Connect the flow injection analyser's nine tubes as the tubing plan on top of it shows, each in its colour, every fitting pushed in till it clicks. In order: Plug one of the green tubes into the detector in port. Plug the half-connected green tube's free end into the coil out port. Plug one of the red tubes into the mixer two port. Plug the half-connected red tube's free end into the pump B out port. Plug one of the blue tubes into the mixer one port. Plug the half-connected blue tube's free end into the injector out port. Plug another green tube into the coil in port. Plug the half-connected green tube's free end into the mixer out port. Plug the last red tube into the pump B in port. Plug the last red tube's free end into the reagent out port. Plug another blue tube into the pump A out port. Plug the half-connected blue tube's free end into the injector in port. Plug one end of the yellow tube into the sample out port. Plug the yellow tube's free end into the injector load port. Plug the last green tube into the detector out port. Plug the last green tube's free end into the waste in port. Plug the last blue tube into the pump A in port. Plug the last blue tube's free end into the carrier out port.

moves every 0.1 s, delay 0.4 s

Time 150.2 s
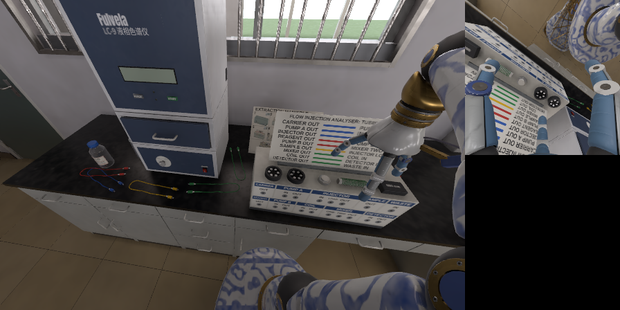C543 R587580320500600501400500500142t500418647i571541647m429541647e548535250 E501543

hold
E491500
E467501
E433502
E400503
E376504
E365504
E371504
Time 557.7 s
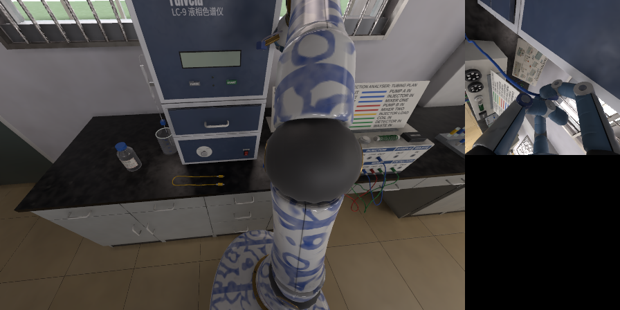C547 R546542401514565574512424564013t500528603i508500628m492500628e525536282 E495547

R504525502500502500500
R504525498498500501500
R506525493495500501500
R507525487492499502500
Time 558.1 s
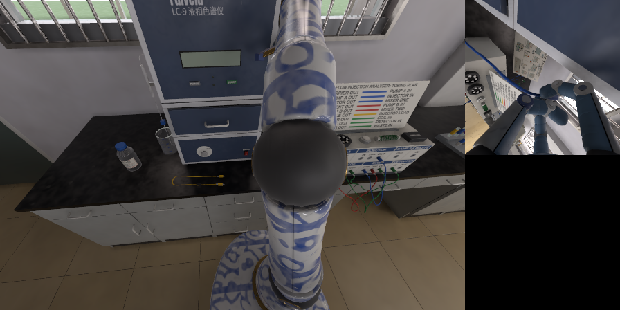C547 R549548404521562576517421559013t500528603i508500628m492500628e521537282 E495547

R508525481489499503500
R510525477487499504500
R511525476487498504500
R512525476487498503500
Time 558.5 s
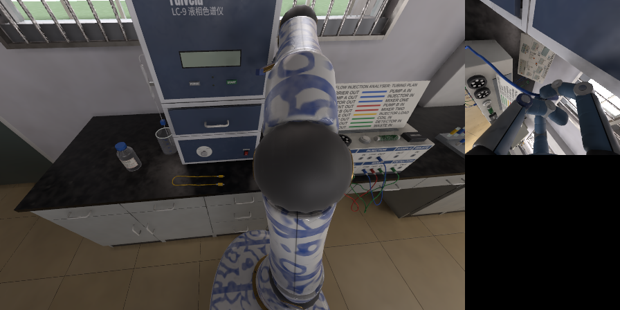C547 R551559404522564574518423561013t500528603i508500628m492500628e521536280 E495547

R513524476489498503500e512498494
R514524476490497503500e509498493
R514523476492497502500
R515523476493497501500
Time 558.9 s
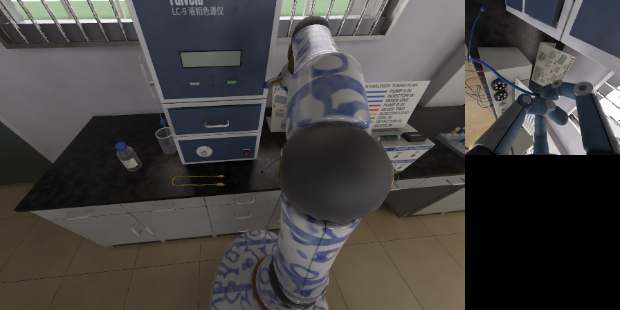C547 R555572394516577561520437575013t500528603i508500628m492500628e527535277 E495547

R514523476493496501500
R516524475493496501500
R516523476494497501500
R516523477494497501500
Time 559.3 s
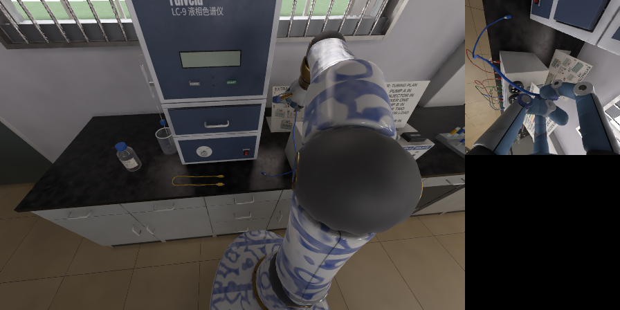C547 R561582384511585551518447583013t500528603i508500628m492500628e530534274 E495547

R517524478494497501500
R519524480495497501500
R520523483496497501500
R522522486497496500500
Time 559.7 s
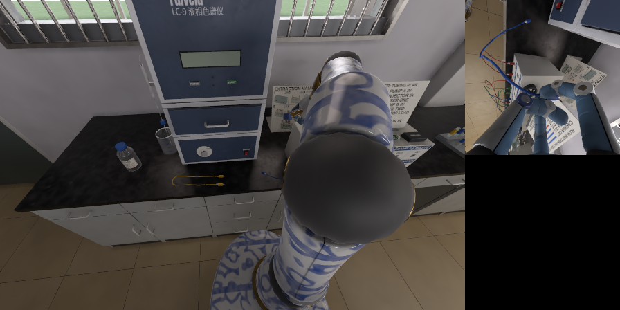C547 R568593373508589544514455588013t500528603i508500628m492500628e528534272 E495547

R525523488499497500500
R528523489500497500500
R528523490501497500500
R528523491501497499500
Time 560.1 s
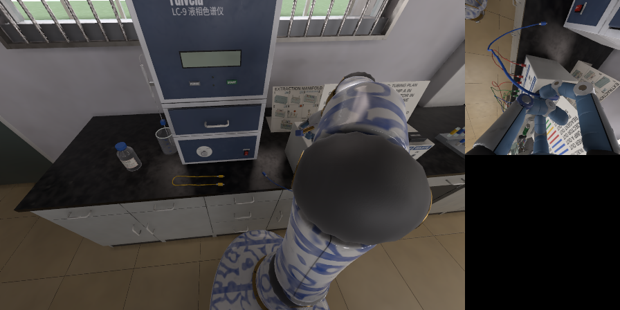C547 R576603365504592539510461592013t500528603i508500628m492500628e530534272 E495547

R527522492501497499500
R528522494501497500500
R529521497502497500500
R529522500502497499500
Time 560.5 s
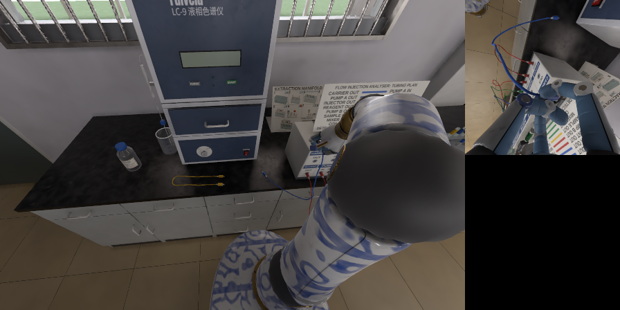C547 R588613361502592539506461592013t500528603i508500628m492500628e539534272 E495547

R528522502502498499500e543510495
R529521505503498500500e543513496
R530519507504498500500
R529520509503498499500
